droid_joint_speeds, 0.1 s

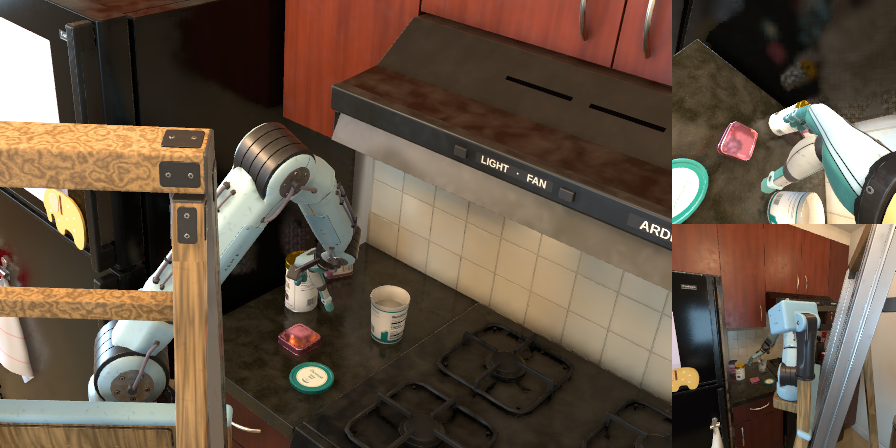R joints 79 30 34 120 50 28 -133, 613 -376 1052, 15 -15 -98, 82 57 3, 96, tips 15 -9 124, 21 103 125, 4 104 125, -12 103 122, -27 100 105. Torso joints 724. Camera -928 -332 2127, 86 -5 -50, -2 -100 5

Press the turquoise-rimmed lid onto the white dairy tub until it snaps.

[0.44, 0.14, 0.07, 0.33, 0.18, -0.19, -0.41, 0.00, 0.000, 0.000, 0.000, 0.000, 0.000, 0.000, 0.000, 0.000, 0.000, 0.000, 0.000, 0.000, 0.000, 0.000, 0.000, 0.000]
